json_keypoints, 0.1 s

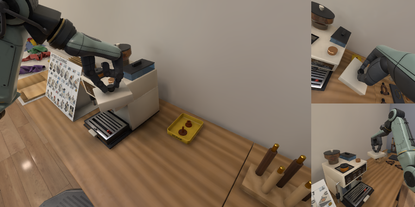R 364 -304 1081, 3 -2 -100, 88 -48 4, 9, tips 19 35 148, 21 71 150, 8 54 75, -13 52 67. Camera 82 -630 1309, 68 42 -60, 49 -87 -6
{"arm": {"points": [359.6, -301.5, 1201.3, 351.0, -297.3, 1080.8, 376.4, -311.1, 1081.9], "thumb": [19.3, 34.8, 148.3], "index": [21.3, 71.2, 150.1], "middle": [8.4, 54.5, 75.4], "ring": [-13.5, 52.2, 67.4]}}

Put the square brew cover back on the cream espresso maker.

{"arm": {"points": [384.4, -262.6, 1208.2, 379.6, -259.7, 1087.9, 397.7, -268.3, 1088.6], "thumb": [22.2, 56.8, 141.6], "index": [25.2, 48.5, 141.1], "middle": [8.4, 54.5, 75.3], "ring": [-13.5, 52.3, 67.5]}}
